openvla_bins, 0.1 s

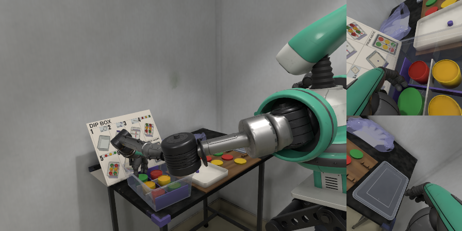R 577 2 1276, 5 97 25, -66 -16 74, 96, tips 15 -12 123, 21 106 124, 4 106 125, -13 107 122, -28 104 102. L -140 253 1039, 5 97 24, -26 24 -94, 61, tips 15 -9 124, 24 -85 126, 6 -85 125, -10 -41 61, -22 -40 55. Base. Camera 1341, -5 -97 -24

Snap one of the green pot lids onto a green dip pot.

128 128 128 128 128 128 255 128 128 128 128 128 128 128 128 128 128 128 128 128 128 128 128 127 128 128 128 129 161 128 128 128 128 128 128 128 128 128 128 128 129 128 129 129 128 128 128
